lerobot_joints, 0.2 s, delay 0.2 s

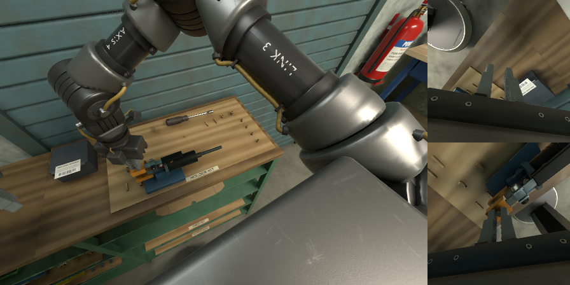R joints 117 -10 -124 95 -49 23 -131, 471 34 134, 0 0 -100, -55 -83 0, 9. L joints 121 41 -119 118 -72 17 97, 469 297 195, 0 0 -100, 91 40 0, 20. Torso joints 756. Base. Head -30 52. Camera 115 -37 595, 54 -31 -79, -50 -87 0
{"right_j1.pos": 116.7, "right_j2.pos": -10.1, "right_j3.pos": -123.6, "right_j4.pos": 95.5, "right_j5.pos": -49.3, "right_j6.pos": 22.6, "right_j7.pos": -130.6, "right_grip.pos": 8, "left_j1.pos": 121.2, "left_j2.pos": 41.2, "left_j3.pos": -119.3, "left_j4.pos": 117.8, "left_j5.pos": -72.3, "left_j6.pos": 17.0, "left_j7.pos": 97.1, "left_grip.pos": 18, "t1.pos": 756.4, "forward.pos": 0.0, "left.pos": 0.0, "turn_left.pos": 0.0, "pan.pos": -29.9, "tilt.pos": 51.9}

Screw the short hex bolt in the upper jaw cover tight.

{"right_j1.pos": 112.5, "right_j2.pos": -8.0, "right_j3.pos": -117.3, "right_j4.pos": 94.3, "right_j5.pos": -58.0, "right_j6.pos": 19.9, "right_j7.pos": -90.5, "right_grip.pos": 0, "left_j1.pos": 121.2, "left_j2.pos": 41.2, "left_j3.pos": -119.3, "left_j4.pos": 117.8, "left_j5.pos": -72.3, "left_j6.pos": 17.0, "left_j7.pos": 97.1, "left_grip.pos": 18, "t1.pos": 756.4, "forward.pos": 0.0, "left.pos": 0.0, "turn_left.pos": 0.0, "pan.pos": -29.9, "tilt.pos": 51.8}
